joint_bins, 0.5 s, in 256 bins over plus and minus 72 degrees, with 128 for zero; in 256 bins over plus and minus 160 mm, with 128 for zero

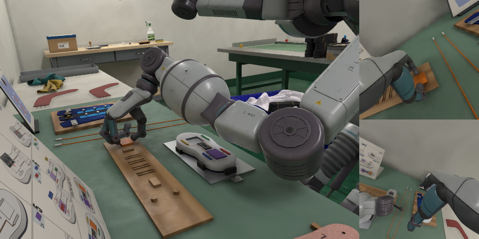R joints 126 48 -56 118 -105 106 -119, 654 -171 439, 0 0 -100, 100 0 0, 119, tips 21 -14 152, 30 130 154, 6 130 155. L joints 84 15 -61 99 16 -101 73, 771 -62 13, 2 1 -100, -96 -27 -2, 17, tips 25 -31 133, 26 -84 135, 9 -53 90. Torso joints 378. Camera 795 776 351, -21 -92 -32, -97 24 -7

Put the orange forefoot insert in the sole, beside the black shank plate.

128 128 128 128 128 128 128 255 128 128 128 128 128 128 128 128 128 129 131 130 137 131 120 129 5 128 128 128 128 129 127 128 128 123 127
